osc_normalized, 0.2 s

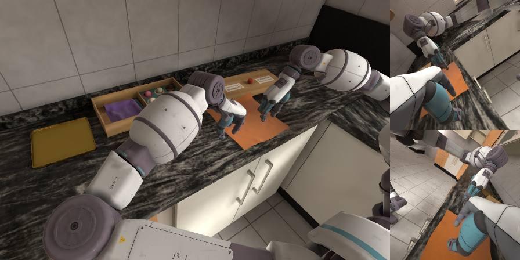R 614 -119 98, 0 0 -100, -9 100 0, 22, tips 21 29 153, 22 87 155, 9 55 93. L 600 91 95, 1 0 -100, -9 100 0, 21, tips 21 -29 153, 22 -87 155, 8 -54 93. Base. Camera 164 506 662, 61 -38 -70, -47 -88 7

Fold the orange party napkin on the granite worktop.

[0.000, 0.000, 0.000, 0.000, 0.000, 0.000, 0.63, 0.000, 0.000, 0.000, 0.000, 0.000, 0.000, 0.000, 0.000, 0.000, 0.000, 0.000, 0.000, 0.000, 0.000, 0.000, 0.65, 0.000, 0.000, 0.000, 0.000, 0.000, 0.000, 0.000, 0.000, 0.000, -0.027, -0.170, -0.002]
